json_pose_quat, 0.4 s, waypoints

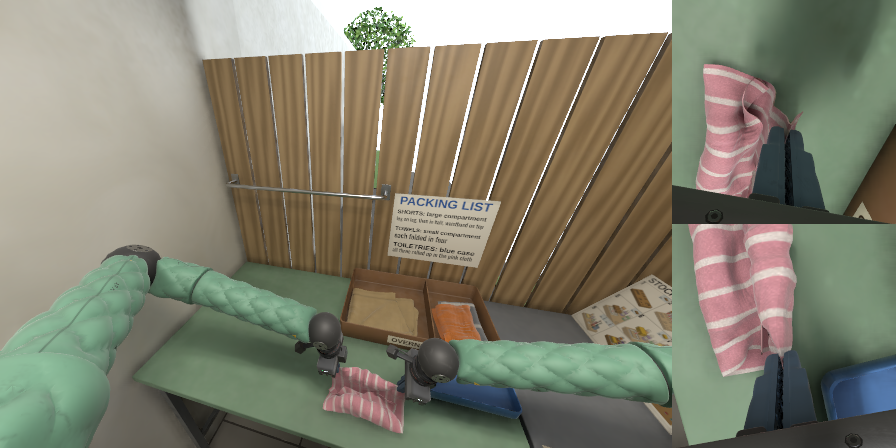R 551 -71 104, 14 27 -95, 99 0 15, 2. L 558 128 104, 16 -10 -98, 99 0 16, 2. Base. Camera 153 23 821, 86 22 -46, 25 -97 0
{"right": {"position": [0.551, -0.071, 0.104], "rotation": [0.043, -0.691, -0.706, -0.149], "gripper": 0.002}, "left": {"position": [0.558, 0.128, 0.104], "rotation": [0.092, 0.706, 0.702, 0.018], "gripper": 0.002}, "base": [0.000, 0.000, 0.000]}

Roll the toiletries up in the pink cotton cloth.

{"right": {"position": [0.538, -0.071, 0.106], "rotation": [0.037, -0.690, -0.706, -0.156], "gripper": 0.000}, "left": {"position": [0.544, 0.128, 0.106], "rotation": [0.100, 0.705, 0.701, 0.023], "gripper": 0.000}}
